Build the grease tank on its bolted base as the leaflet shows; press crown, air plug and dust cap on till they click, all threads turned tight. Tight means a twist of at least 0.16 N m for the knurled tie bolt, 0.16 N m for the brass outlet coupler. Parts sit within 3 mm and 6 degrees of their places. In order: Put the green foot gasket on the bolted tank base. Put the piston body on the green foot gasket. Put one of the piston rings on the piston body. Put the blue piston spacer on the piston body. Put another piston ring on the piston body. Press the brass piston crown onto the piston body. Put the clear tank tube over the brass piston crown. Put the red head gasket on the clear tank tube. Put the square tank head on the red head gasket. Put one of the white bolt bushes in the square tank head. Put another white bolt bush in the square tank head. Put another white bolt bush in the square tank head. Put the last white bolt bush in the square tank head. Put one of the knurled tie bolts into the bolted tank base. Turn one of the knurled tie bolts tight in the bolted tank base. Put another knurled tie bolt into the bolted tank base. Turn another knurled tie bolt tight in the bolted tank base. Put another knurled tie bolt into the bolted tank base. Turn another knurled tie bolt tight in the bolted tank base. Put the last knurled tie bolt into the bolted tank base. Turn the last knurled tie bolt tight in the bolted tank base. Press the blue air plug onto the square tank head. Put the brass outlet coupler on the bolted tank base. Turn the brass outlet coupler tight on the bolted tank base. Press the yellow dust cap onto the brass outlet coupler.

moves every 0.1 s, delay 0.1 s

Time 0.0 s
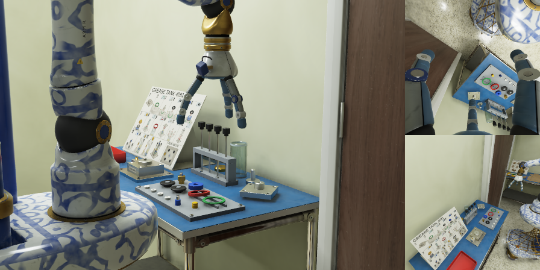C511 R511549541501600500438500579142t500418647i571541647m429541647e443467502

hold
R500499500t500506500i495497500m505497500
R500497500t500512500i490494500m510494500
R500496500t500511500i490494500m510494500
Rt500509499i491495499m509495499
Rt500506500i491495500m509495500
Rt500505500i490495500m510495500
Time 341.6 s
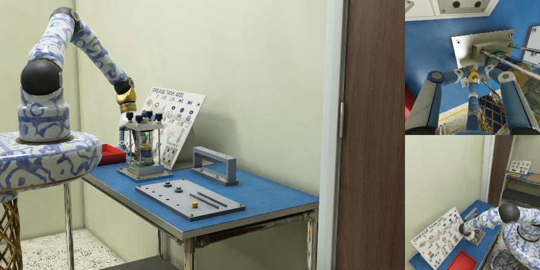C511 R444607714521593469492470405022t500483645i518509648m484511646e390493691

R500501499496487504500t500498500m499501500
R500501499494476508500t500497500i503501500m498501500
R499500500492464513500t500497500m498501500
R500500500490454517500m499501500
R500500499489450518500
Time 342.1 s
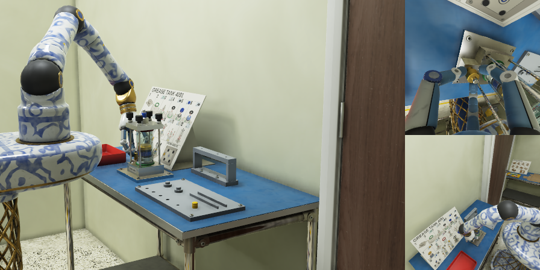C511 R443607714521592468540462417029t500479645i521511648m481513646e393492690

R499499500489449518500t500499501i501502499m499499500
R499499499489450518500t500499501
R500500499489450518500t500498501m498499500
R500500500489450518500m498500501
R500500500489449519500
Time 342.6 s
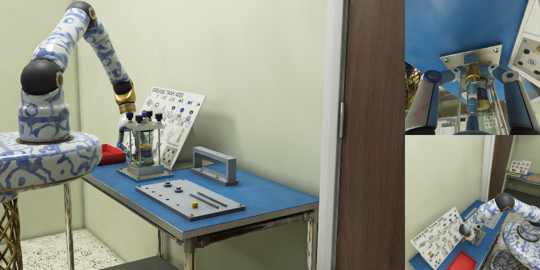C511 R443607713522592468596473488031t500477646i521512647m480512646e404489687

R500500499489450518500t500499501
R500500499489449518500
R500499500489449518500
R501499500489449518500
R501500500488450518500
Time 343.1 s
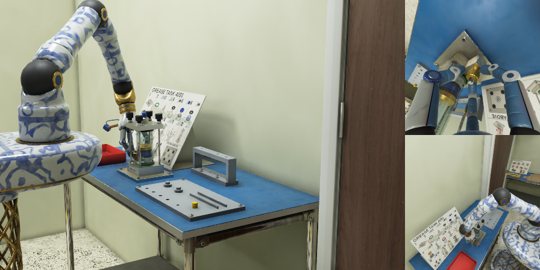C511 R443607713522592468554516583033t500476647i522513647m479512647e414488684

R501500500488450518500
R500500500489450518500
R500500499490453517500
R500500499494471511500
R500500500498490504500
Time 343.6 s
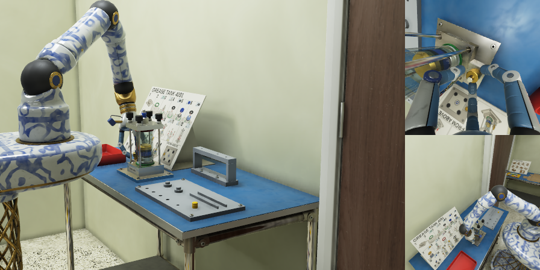C511 R444607713521592468462538584033t500476647i522513647m479512647e423489680

hold
hold
Rt500504500i497498500m503498500
Rt500506500i495497500m505497500
R500500500t500506500
R500500500500501499500t500506500i495497500m505497500
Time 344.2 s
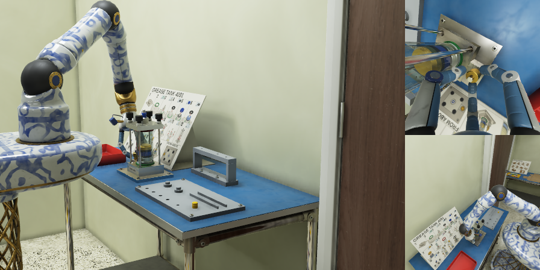C511 R444607713521592468458538583028t500479647i520511647m481511647e424489680

R500500500500502499500t500501500i495497500m505497500
R500500500501503499500t500507497i492495496m507496496
R500500500502510497500t500518491i479488487m521488487
R500500500504520493500t500528483i468482475m531482475
R500500500507534488500t500530481i466481472m533480472
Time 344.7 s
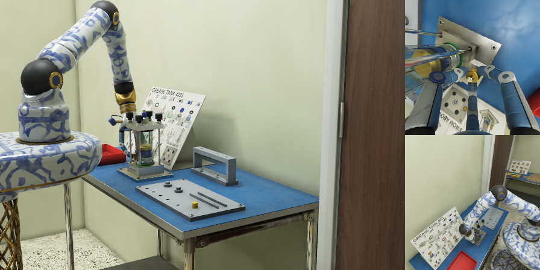C511 R444607713521592468467538586020t500482647i516509647m485509647e424489680

R499499500510546484500
R499499500511551481500t500528482i466483474
R500499500511551481500i467483475
R500499501511551481500i467484476m533478472
R500499501511551480500e482500506
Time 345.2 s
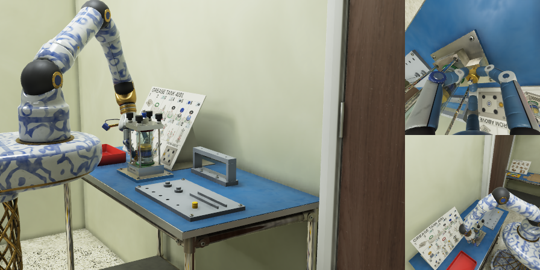C511 R443608713520592468543521588018t500484646i516507645m485510647e416488683

R500499501511551480500t500526484i466485476m533477470
R501499501511551480500m532475469
R501498500510552480500i465491478m530471469
R501498501511551480500i463496478m526468469
R501499502511552480500i462499479m523465470
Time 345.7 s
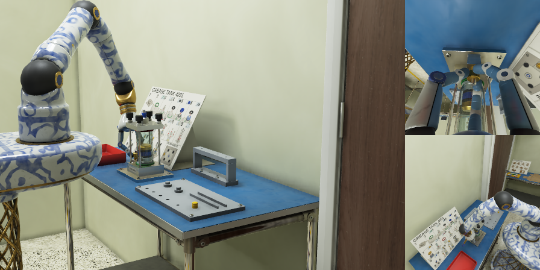C511 R443608713520593468598479501018t500485645i518499643m493517646e406489686

R502498502510548481500t501525485i462502480m520462470
R502497499506530488500t501525485i465505482m519459469
Ri471496480m523468473
R499496497499502497500
R499496497
